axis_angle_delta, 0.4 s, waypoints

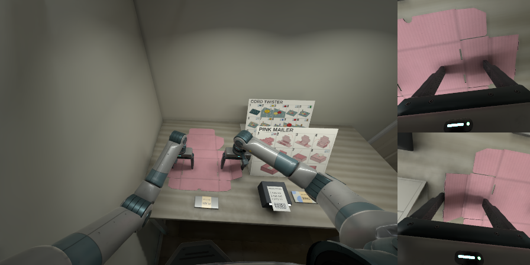R 550 -245 28, 1 4 -100, 14 99 4, 110. L 590 52 15, 0 0 -100, 14 99 0, 110. Base. Camera 126 -8 807, 68 -6 -73, -9 -100 0

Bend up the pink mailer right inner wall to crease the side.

right position: 0.2 -0.1 1.6; gripper: 7.0
left position: -0.1 0.0 -2.3; rotation: 0.93 -0.07 0.36 0.3; gripper: 11.0
base: 0.0 0.0 0.0
